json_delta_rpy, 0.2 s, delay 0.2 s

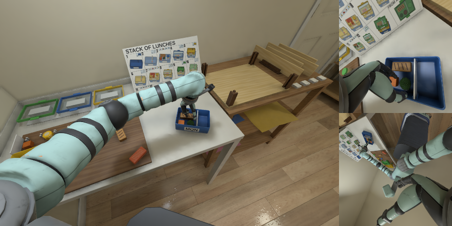R 139 -453 630, 38 83 41, -28 53 -80, 81, tips 13 -10 103, 18 89 104, 3 90 105. L 557 59 73, -25 -36 -90, -53 -73 44, 26, tips 13 -13 104, 12 -66 105, 5 -37 62. Base. Head 16 42. Camera 136 21 569, 63 21 -75, 28 -96 -4

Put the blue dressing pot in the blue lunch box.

{"left": {"position": {"x": 0.0, "y": 0.0, "z": 10.7}}}
